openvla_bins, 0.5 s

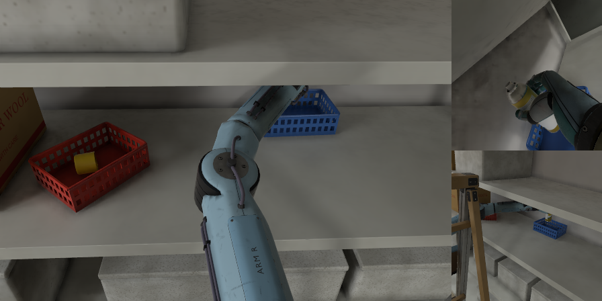R 216 -285 1051, -23 -41 88, 97 -14 19, 50, tips 15 14 124, 21 78 125, 4 79 126, -13 79 121, -27 74 109. Camera 617, 1 -81 -59

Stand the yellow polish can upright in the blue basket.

130 129 129 128 128 128 93 128 128 128 128 128 128 128 128 128 128 128 128 128 128 128
